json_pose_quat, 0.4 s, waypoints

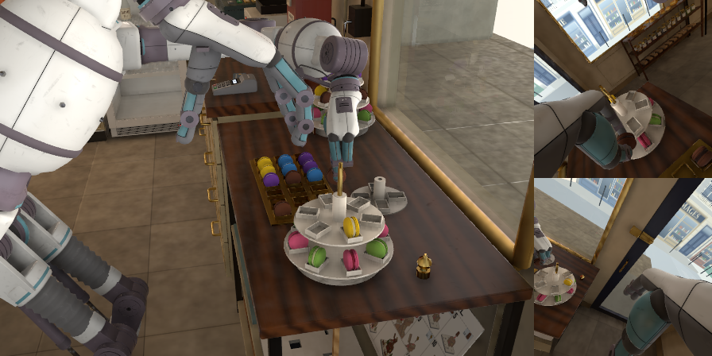R 503 -547 1303, -1 0 -100, 100 1 -1, 119, tips 21 -14 152, 30 130 154, 6 130 155. L 691 -128 1021, 0 0 -100, 1 100 0, 8, tips 22 -38 153, 24 -78 155, 9 -55 82. Base. Camera 532 -1166 1563, 0 88 -47, 100 -2 -4
{"right": {"position": [0.503, -0.547, 1.303], "rotation": [0.003, -0.704, -0.710, 0.003], "gripper": 0.119, "thumb": [0.021, -0.014, 0.152], "index": [0.030, 0.130, 0.154], "middle": [0.006, 0.130, 0.155]}, "left": {"position": [0.691, -0.128, 1.021], "rotation": [0.002, -0.007, -1.000, 0.001], "gripper": 0.008, "thumb": [0.022, -0.038, 0.153], "index": [0.024, -0.078, 0.155], "middle": [0.009, -0.055, 0.082]}, "base": [0.000, 0.000, 0.000]}

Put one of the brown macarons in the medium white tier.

{"right": {"position": [0.503, -0.547, 1.302], "rotation": [0.003, -0.704, -0.710, 0.002]}, "left": {"position": [0.733, -0.231, 1.032], "rotation": [0.000, -0.115, -0.993, -0.001], "gripper": 0.000, "thumb": [0.022, -0.044, 0.152], "index": [0.025, -0.072, 0.154], "middle": [0.009, -0.055, 0.081]}}
